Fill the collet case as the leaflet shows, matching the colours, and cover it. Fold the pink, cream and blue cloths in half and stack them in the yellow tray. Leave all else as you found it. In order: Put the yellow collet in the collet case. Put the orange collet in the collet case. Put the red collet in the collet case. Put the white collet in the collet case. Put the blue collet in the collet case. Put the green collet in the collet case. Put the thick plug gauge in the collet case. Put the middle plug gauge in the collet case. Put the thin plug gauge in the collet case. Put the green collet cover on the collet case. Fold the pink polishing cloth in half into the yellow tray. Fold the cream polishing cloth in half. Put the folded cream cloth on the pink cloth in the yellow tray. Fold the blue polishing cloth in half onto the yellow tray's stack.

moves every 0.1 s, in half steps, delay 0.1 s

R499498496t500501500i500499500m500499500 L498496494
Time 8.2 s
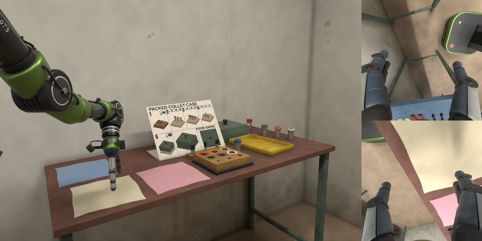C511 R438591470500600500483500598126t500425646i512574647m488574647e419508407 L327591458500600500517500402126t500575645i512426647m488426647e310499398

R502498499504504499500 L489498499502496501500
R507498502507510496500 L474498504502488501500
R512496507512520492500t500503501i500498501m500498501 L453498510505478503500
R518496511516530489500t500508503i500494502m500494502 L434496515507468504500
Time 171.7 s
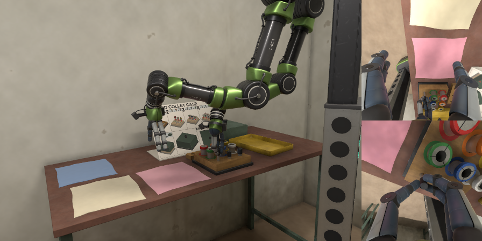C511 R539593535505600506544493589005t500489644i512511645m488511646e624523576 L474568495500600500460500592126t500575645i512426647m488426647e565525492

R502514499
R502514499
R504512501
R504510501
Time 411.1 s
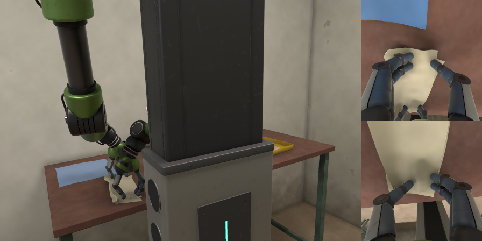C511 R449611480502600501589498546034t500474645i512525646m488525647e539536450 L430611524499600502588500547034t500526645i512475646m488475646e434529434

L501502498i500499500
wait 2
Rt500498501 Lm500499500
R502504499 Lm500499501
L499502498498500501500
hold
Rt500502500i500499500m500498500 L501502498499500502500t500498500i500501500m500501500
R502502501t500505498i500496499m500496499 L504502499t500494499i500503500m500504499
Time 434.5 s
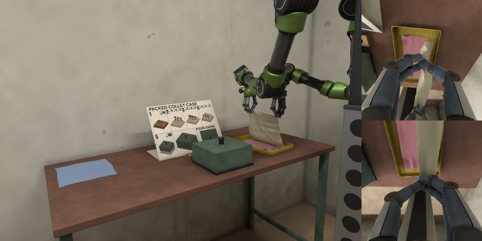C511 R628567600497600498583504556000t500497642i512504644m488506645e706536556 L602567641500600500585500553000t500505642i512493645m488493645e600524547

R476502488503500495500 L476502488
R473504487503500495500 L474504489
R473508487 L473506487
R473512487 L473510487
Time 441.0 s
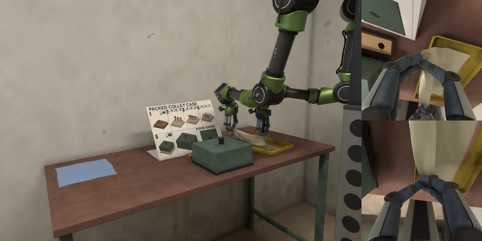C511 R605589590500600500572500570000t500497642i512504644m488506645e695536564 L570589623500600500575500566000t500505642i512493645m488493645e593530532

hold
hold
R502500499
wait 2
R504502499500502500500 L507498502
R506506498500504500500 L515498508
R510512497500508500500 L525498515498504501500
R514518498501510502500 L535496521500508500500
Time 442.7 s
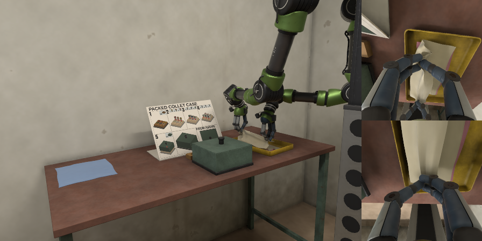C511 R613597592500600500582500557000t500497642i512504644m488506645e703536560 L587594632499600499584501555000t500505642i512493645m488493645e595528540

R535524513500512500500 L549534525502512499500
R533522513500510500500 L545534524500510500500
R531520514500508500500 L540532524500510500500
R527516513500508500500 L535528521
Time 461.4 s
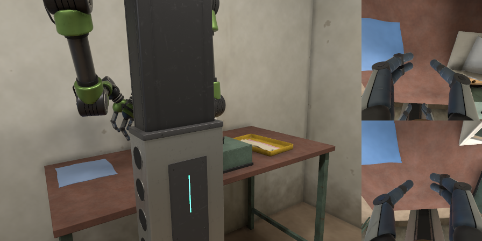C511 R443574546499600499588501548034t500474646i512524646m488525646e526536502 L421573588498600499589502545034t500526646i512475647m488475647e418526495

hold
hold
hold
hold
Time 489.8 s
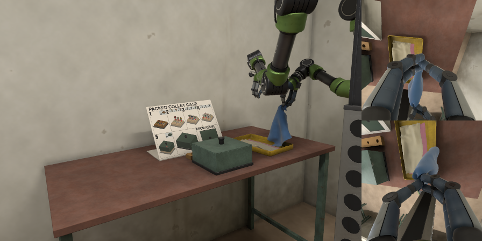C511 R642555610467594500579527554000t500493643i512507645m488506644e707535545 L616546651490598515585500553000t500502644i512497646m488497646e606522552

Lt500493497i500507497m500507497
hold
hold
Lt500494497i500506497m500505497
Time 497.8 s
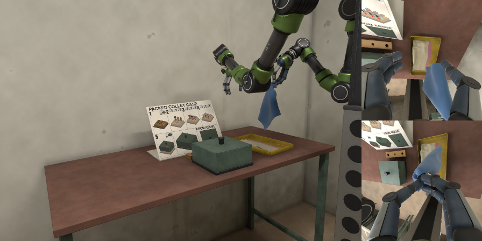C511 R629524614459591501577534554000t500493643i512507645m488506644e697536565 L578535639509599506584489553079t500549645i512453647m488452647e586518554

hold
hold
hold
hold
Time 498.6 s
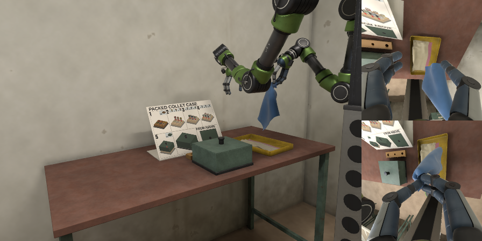C511 R629524614459591501577534554000t500493643i512507645m488506644e697536565 L578535639509599506584489553079t500549645i512453647m488452647e586518554

hold
hold
hold
hold
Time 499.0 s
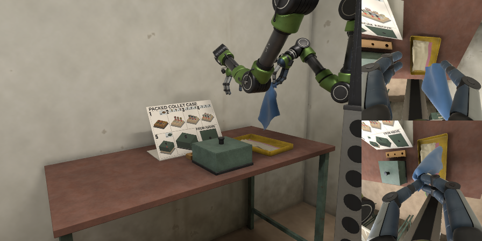C511 R629524614459591501577534554000t500493643i512507645m488506644e697536565 L578535639509599506584489553079t500549645i512453647m488452647e586518554

hold
hold
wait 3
B500500496
B500500484
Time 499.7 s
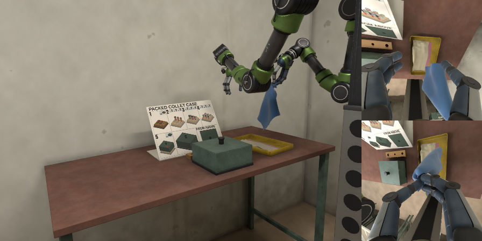C511 R629524614459591501577534554000t500493643i512507645m488506644e697536565 L578535640509599506584489553079t500549645i512453647m488452647e586518554

B500500467
B500500451
B500500440
B500500434
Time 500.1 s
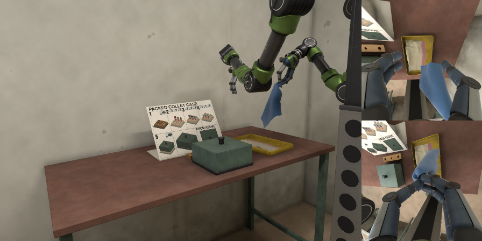C511 R640524617459591506583534545000t500493643i512507645m488506644e701536562 L592535648510599505589489544079t500549645i512453647m488452647e590518560

B500500433
B500500437
B500500446
B500500460
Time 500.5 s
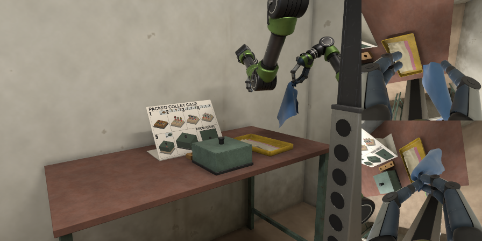C511 R661524620461591514590534528000t500493643i512506644m488506644e710536554 L620535659510599502596489526079t500549645i512453647m488452647e601518574

B500500476
hold
hold
hold
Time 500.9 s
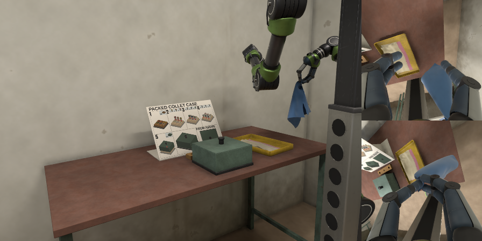C511 R667524620462591516591534522000t500493643i512506644m488506644e713536550 L629535662510599502597490520079t500549645i512453647m488452647e606518579

hold
hold
hold
hold
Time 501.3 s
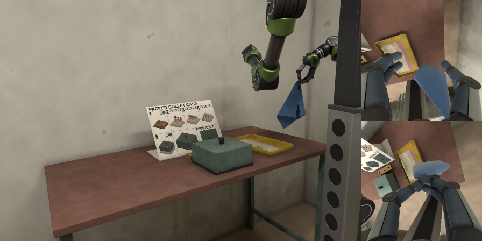C511 R667524620462591516591534523000t500493643i512506644m488506644e713536550 L628535662511599502597489520079t500549645i512453647m488452647e605518579

hold
hold
hold
hold
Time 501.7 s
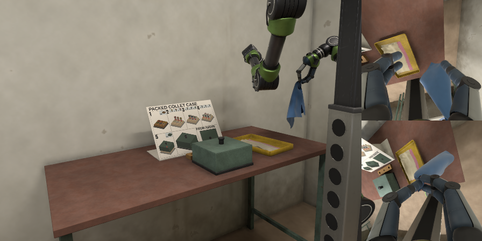C511 R667524620462591516591534523000t500493643i512506644m488506644e713536550 L629535662511599502597489520079t500549645i512453647m488452647e606518579

hold
hold
hold
hold
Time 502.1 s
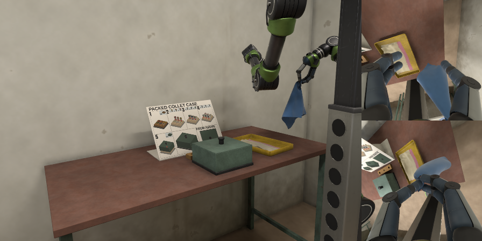C511 R667524620462591516591534523000t500493643i512506644m488506644e713536550 L629535662511599502597489520079t500549645i512453647m488452647e605518579

hold
hold
hold
hold
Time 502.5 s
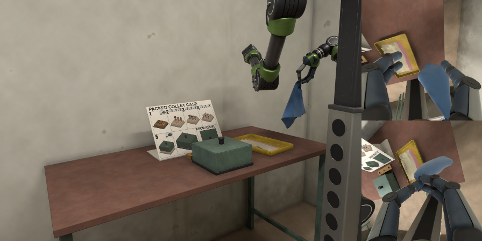C511 R667524620462591516591534523000t500493643i512506644m488506644e713536550 L629535662511599502597489520079t500549645i512453647m488452647e606518579

hold
hold
hold
hold
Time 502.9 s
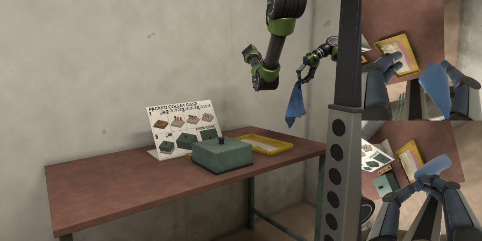C511 R667524620462591516591534523000t500493643i512506644m488506644e713536550 L629535662511599502597489520079t500549645i512453647m488452647e605518579

hold
hold
hold
hold
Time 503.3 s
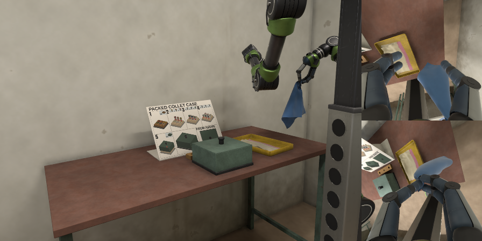C511 R667524620462591516591534523000t500493643i512506644m488506644e713536550 L629535662511599502597489520079t500549645i512453647m488452647e605518579

hold
hold
hold
hold
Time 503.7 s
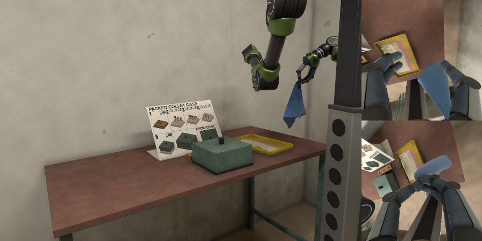C511 R667524620462591516591534523000t500493643i512506644m488506644e713536550 L629535662511599502597489520079t500549645i512453647m488452647e606518579

hold
hold
hold
hold
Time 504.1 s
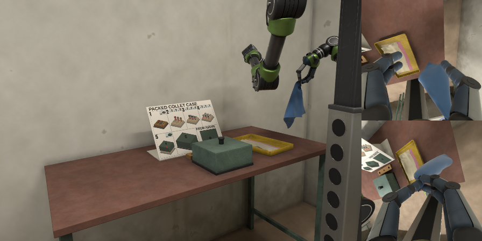C511 R667524620462591516591534523000t500493643i512506644m488506644e713536550 L629535662511599502597489520079t500549645i512453647m488452647e605518579

hold
hold
hold
hold
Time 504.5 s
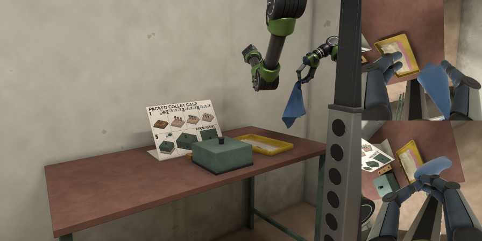C511 R667524620462591516591534523000t500493643i512506644m488506644e713536550 L629535662511599502597489520079t500549645i512453647m488452647e605518579

hold
hold
hold
hold
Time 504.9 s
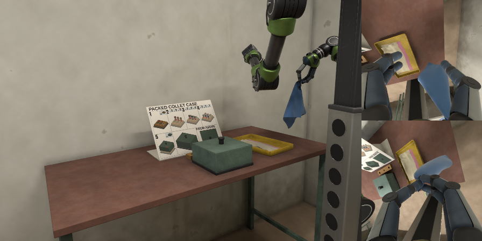C511 R667524620462591516591534523000t500493643i512506644m488506644e713536550 L629535662511599502597489520079t500549645i512453647m488452647e605518579

hold
hold
hold
hold
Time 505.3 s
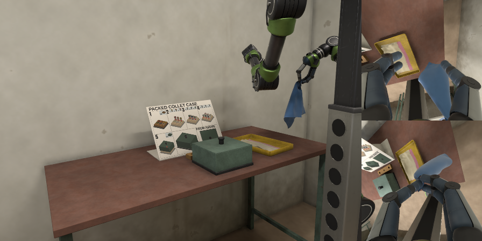C511 R667524620462591516591534523000t500493643i512506644m488506644e713536550 L629535662511599502597489520079t500549645i512453647m488452647e606518579

hold
hold
hold
hold
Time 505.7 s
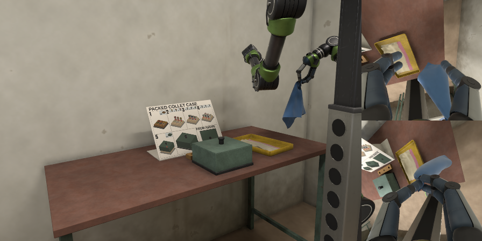C511 R667524620462591516591534523000t500493643i512506644m488506644e713536550 L629535662511599502597489520079t500549645i512453647m488452647e605518579

hold
hold
hold
hold
hold
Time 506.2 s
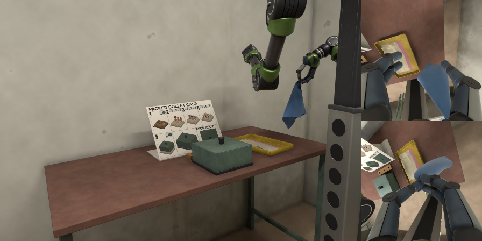C511 R667524620462591516591534523000t500493643i512506644m488506644e713536550 L629535662511599502597489520079t500549645i512453647m488452647e606518579

hold
hold
hold
hold
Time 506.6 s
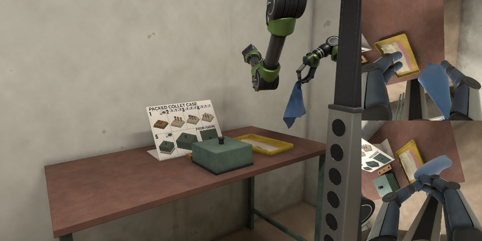C511 R667524620462591516591534523000t500493643i512506644m488506644e713536550 L629535662511599502597489520079t500549645i512453647m488452647e605518579

hold
hold
hold
hold
R500502506506498498500 L489502491t500499500i500501500m500501500
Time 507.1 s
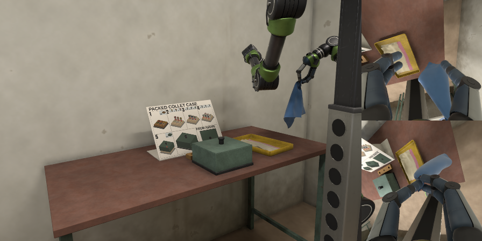C511 R667524620462591516591534523000t500493643i512506644m488506644e713536550 L629535662511599502597489520079t500549645i512453647m488452647e605518579

R499504517509496495500 L478508481t500497500i500503500m500503500
R498508530517494493500 L462516471t500494500i500504500m500504500
R495510541522492489500 L454520464501500498500t500497500i500503500m500503500
R494514550528490488500 L446524458t500496500i500503500m500503500
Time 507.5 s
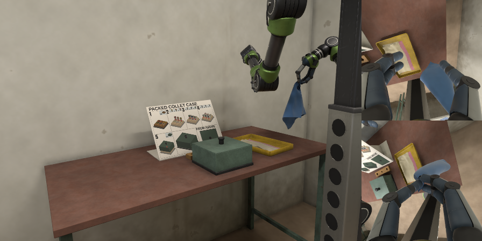C511 R667525623464591520591531526000t500493643i512506644m488506644e713536551 L625537659511599502597489520073t500545645i512455647m488455647e604519577

R494516558531486485500 L443524456t500490499i500508499m500508499
R493516562535484484500 L441526455499498498500t500498500i500501500m500501500
R494514564534484482500 L441524457t500492500i500506500m500506500
R492512565536482481500 L443526456499500498500t500501500i500501500m500502500
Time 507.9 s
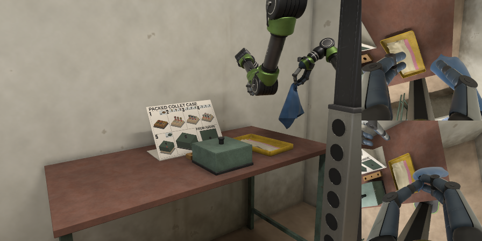C511 R666528633469589533591518537000t500493643i512506644m488506644e712535555 L616541652512599503597488520063t500539645i512460646m488459646e601523570

R491510563534482482500 L445528456499500498500t500498500i500504500m500504500
R488510560534480482500 L447532455t500497500
R488508558534480480500 L450536456t500492499i500505500m500505500
R487506556534478480500 L453542455501500502500t500499500i500501500m500501500
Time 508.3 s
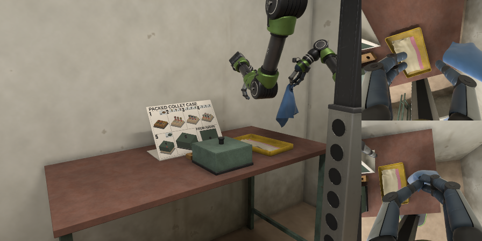C511 R664530644474585547587500549000t500493643i512506644m488506644e710535559 L607546646513599503597486520056t500536645i512463646m488463646e598527564

R487504554533478478500 L458546456t500494499i500506499m500506499
R484504553533476478500 L460550457499500504500t500499501i500503500m500503500
R484504551531476478500 L463550459t500497500
R481502549531474478500 L463552459499500504500t500491498i500507499m500507499
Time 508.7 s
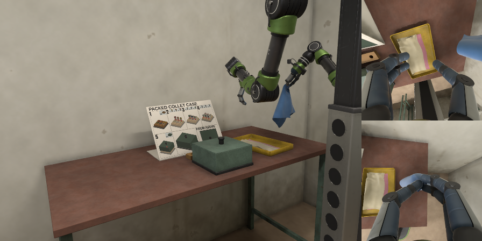C511 R662531653477578558579480557000t500493643i512506644m488506644e709534563 L600553639512599503597488520047t500531645i512468646m488467646e597530556

R479502548529472477500 L465552460499500504500t500497500i500504500m500504500
R478500544529472477500 L471552465499500504500t500501500i500501500m500501500
R475500543528472475500 L478550469498500507500t500498500i500502500m500503500
R474500539528470475500 L485544477t500501501i500502501m500502501
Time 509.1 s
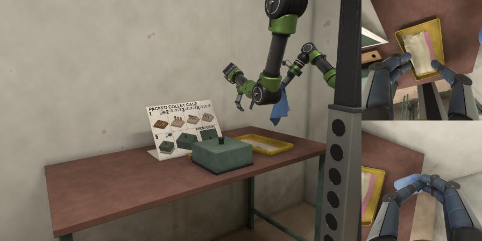C511 R658531662477571567566461564000t500493643i512506644m488506644e706533567 L594562633510599502597490520040t500528645i512471646m488471646e597532550

R473498537526470476500 L491536484500500506500t500495500i500504500m500504500
R472500533526468476500 L495522491499500504500t500488497i500509498m500509498
R472500533524468476500 Lt500501500i500500501m500500501
R469500530524468474500 Lt500505501i500498501m500498501
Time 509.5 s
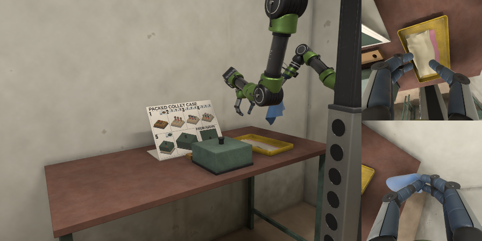C511 R654531668474563573548443567000t500493643i512506644m488506644e704532571 L592568631507600501598493521027t500521644i512477645m488477645e598533547

R469500528524468474500
R466500525523466472500 Lm500498500
R465500523521466473500
R464502521521466473500
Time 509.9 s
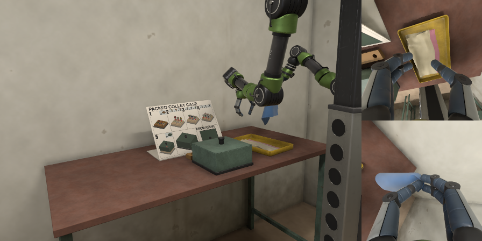C511 R648531673469558576526429565000t500494642i512506644m488506644e701530574 L592568631507600501598493521037t500528645i512474647m488474647e598533546

R466502518519464473500
R465504515519464472500
R464502513517464472500
R465502510515466473500
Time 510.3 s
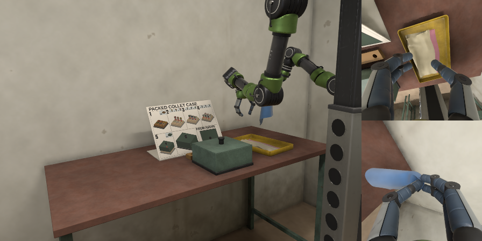C511 R642532677463555575502420560000t500494642i512506644m488506644e698529577 L592568631507600501598493521038t500528645i512473647m488473647e598533546

R469504507514468475500
R473504506512472478500
R476504505511474480500
R480502502508478483500
